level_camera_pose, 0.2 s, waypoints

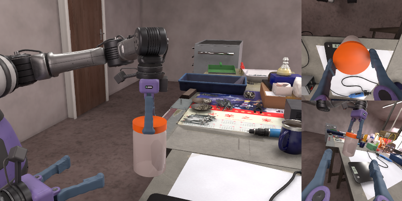R -147 311 524, 64 0 77, 77 0 -64, 100. L -3 266 699, -1 100 0, 5 0 100, 89. Camera 1240, 0 28 96, 100 0 0
R463578381564500577577500436100 L499566425499600500505500600089

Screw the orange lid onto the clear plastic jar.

R462578380564500577577500436100 L508568435499600500463500593080
